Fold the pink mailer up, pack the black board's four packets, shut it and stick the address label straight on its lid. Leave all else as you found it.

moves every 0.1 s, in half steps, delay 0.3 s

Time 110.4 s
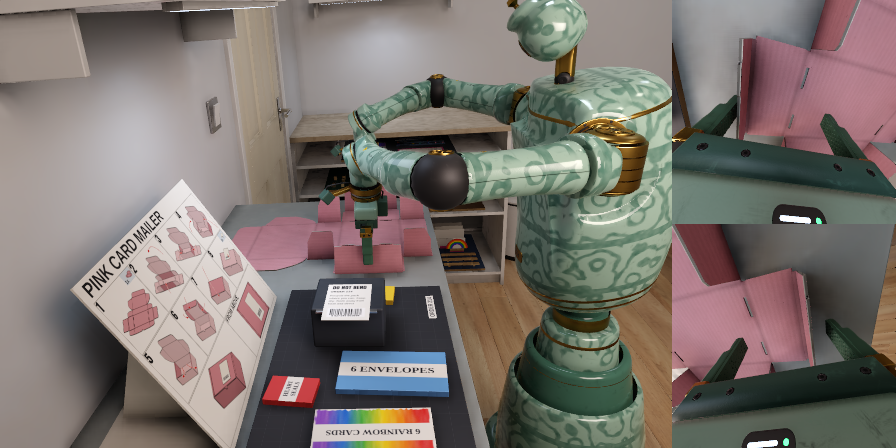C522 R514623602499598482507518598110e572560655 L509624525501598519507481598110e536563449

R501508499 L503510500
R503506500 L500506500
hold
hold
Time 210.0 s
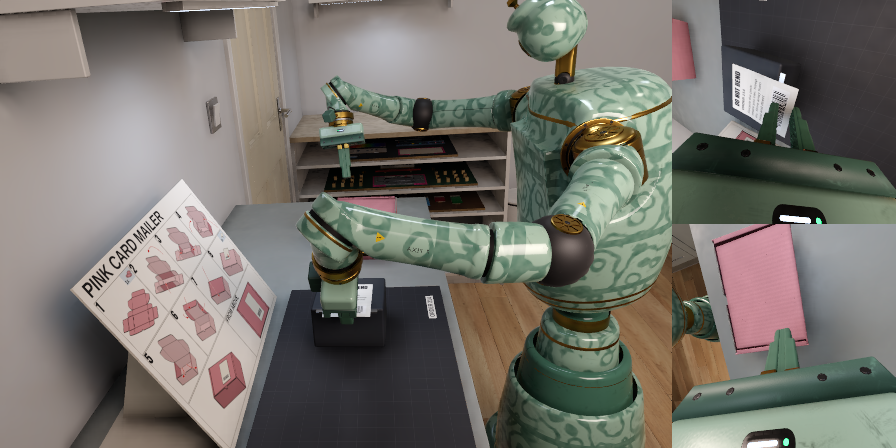C522 R500597584503590457401507508000e557572640 L497608435505588547491547412010e565572410

hold
L500498500500500500490
hold
hold
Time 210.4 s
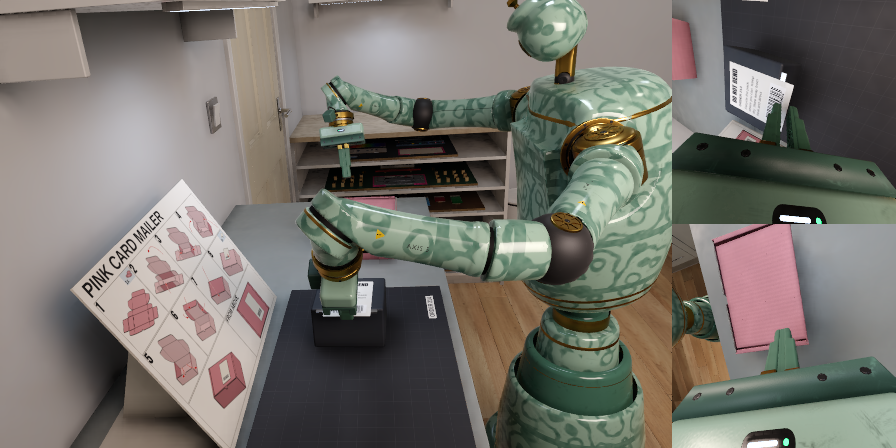C522 R500597584503590457401508509000e557572640 L497608435505588547491547412010e565572410

hold
L501488496510500498500
L500480489520500497510
L500490486528500497509
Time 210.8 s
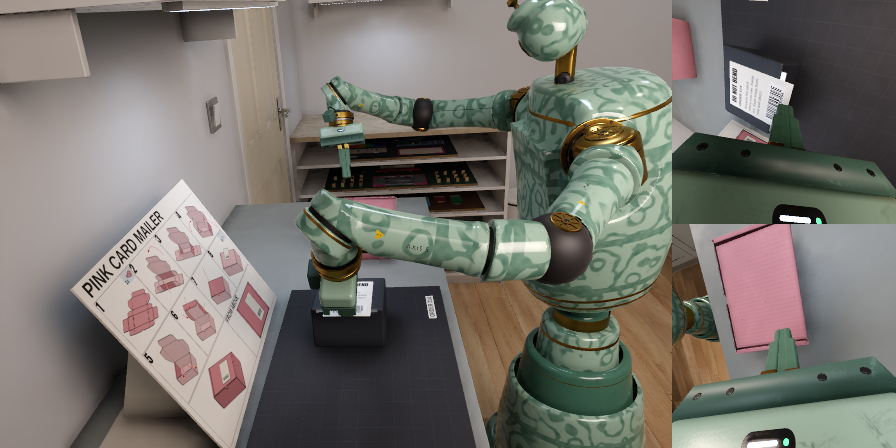C522 R500597584503590457401508509000e557572640 L497608435505588547491547412000e565572410

L500504489532500495518
L499512496531500497500e485526516
L500516503527502498504e480550526
L503518508521500498500e483556526
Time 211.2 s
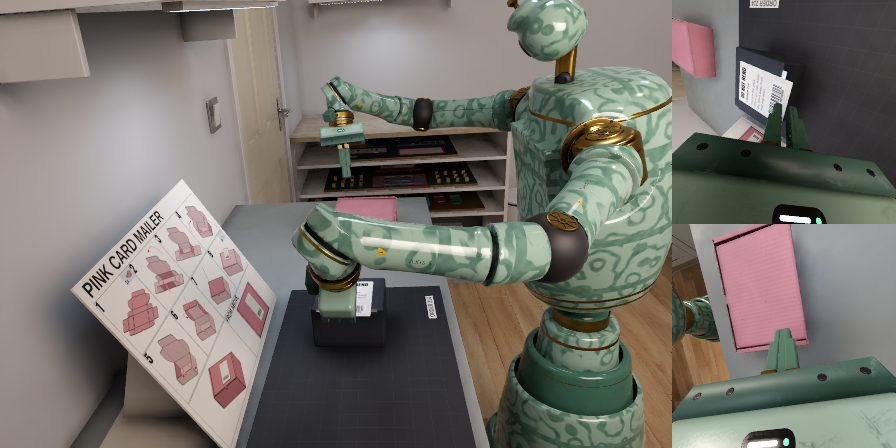C522 R500597584503590457401507509000e557572640 L497606432507577563493564423018e563573411

L504514513514498497500e490542518
L506504517507500499500e499526510
L506500520
L503498514
